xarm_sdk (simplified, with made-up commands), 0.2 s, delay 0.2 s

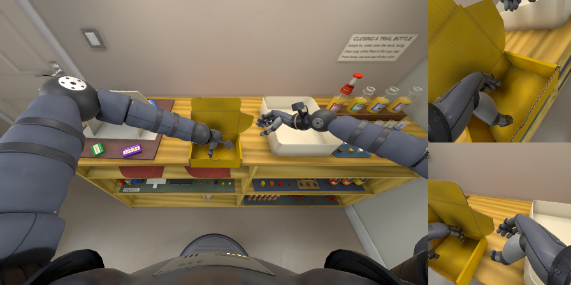R 572 -205 995, -3 65 -76, 100 5 1, 44, tips 15 17 125, 21 76 126, 4 76 126, -13 77 121, -27 79 109. L 535 -4 897, -3 2 -100, -91 42 3, 78, tips 15 0 124, 21 -93 126, 4 -93 125, -12 -94 122, -28 -95 107. Base. Head 0 52. Camera 126 -1 1460, 62 0 -78, 0 -100 0
right.set_servo_cartesian([572.1, -205.1, 995.3, 179.4, -40.3, 93.3])
right.set_gripper_position(386)
right.move_thumb(14.9, 17.4, 124.6)
right.move_index(20.9, 76.2, 125.8)
right.move_middle(4.3, 75.8, 125.7)
right.move_ring(-12.6, 77.0, 121.3)
right.move_little(-27.3, 79.0, 108.9)
left.set_servo_cartesian([534.8, -3.7, 896.5, 178.1, 0.3, -114.7])
left.set_gripper_position(691)
left.move_thumb(15.5, -0.2, 124.1)
left.move_index(21.3, -93.4, 125.5)
left.move_middle(3.5, -93.1, 125.0)
left.move_ring(-12.3, -93.8, 121.8)
left.move_little(-27.8, -94.8, 107.1)
base.move(0.0, 0.0, 0.0)
head.move(0.0, 51.7)

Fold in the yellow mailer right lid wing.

right.set_servo_cartesian([650.4, -204.3, 998.1, 179.6, -50.1, 80.4])
right.set_gripper_position(384)
right.move_thumb(15.0, 17.8, 124.8)
right.move_index(20.9, 76.3, 125.8)
right.move_middle(4.2, 76.4, 125.8)
right.move_ring(-12.6, 76.8, 121.2)
right.move_little(-27.4, 79.0, 108.8)
left.set_servo_cartesian([538.8, -2.7, 848.7, 178.4, 0.3, -114.6])
left.set_gripper_position(692)
left.move_index(21.2, -93.5, 125.5)
left.move_middle(3.6, -93.3, 125.0)
left.move_ring(-12.2, -93.9, 121.8)
left.move_little(-27.8, -95.2, 107.2)
head.move(0.1, 51.6)
